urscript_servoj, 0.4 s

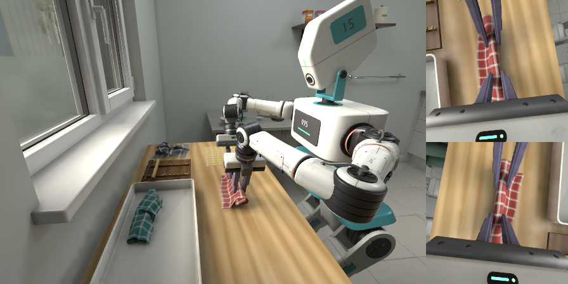R joints 96 31 -89 108 -79 71 -16, 414 -3 42, 0 37 -93, 100 2 1, 23. L joints 91 48 -83 114 -78 76 -23, 413 97 41, 2 -37 -93, -100 -2 -2, 21. Torso joints 211. Base. Camera 561 803 485, -7 -94 -34, -100 8 -1
servoj([1.6795, 0.5487, -1.5499, 1.8777, -1.3706, 1.2447, -0.2726]) # right
rq_move(210) # right
servoj([1.5950, 0.8398, -1.4488, 1.9981, -1.3648, 1.3310, -0.4028]) # left
rq_move(212) # left
set_torso([0.211])
set_base([0.000, 0.000, 0.0000])

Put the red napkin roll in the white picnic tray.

servoj([1.7313, 0.5287, -1.5386, 1.8516, -1.3482, 1.2617, -0.2727]) # right
rq_move(218) # right
servoj([1.6321, 0.8427, -1.4195, 1.9775, -1.3442, 1.3643, -0.4139]) # left
rq_move(220) # left
set_torso([0.212])
set_base([0.000, 0.000, 0.0002])
